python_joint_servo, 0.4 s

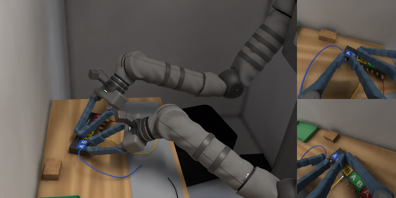R joints 27 -11 -5 81 40 -78 168, 695 -1 42, 58 49 -65, 64 -76 1, 0. L joints 18 9 -32 98 158 64 25, 652 56 39, 83 -19 -53, -7 -97 24, 14. Camera 550 819 721, -5 -83 -56, -100 2 6
right.servo_j([0.465, -0.199, -0.087, 1.406, 0.706, -1.367, 2.924])
right.gripper.move(0.000)
left.servo_j([0.306, 0.158, -0.561, 1.715, 2.753, 1.109, 0.432])
left.gripper.move(0.014)

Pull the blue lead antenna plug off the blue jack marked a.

right.servo_j([0.462, -0.194, -0.091, 1.356, 0.698, -1.332, 2.901])
left.servo_j([0.198, -0.026, -0.312, 1.709, 2.807, 1.054, 0.796])
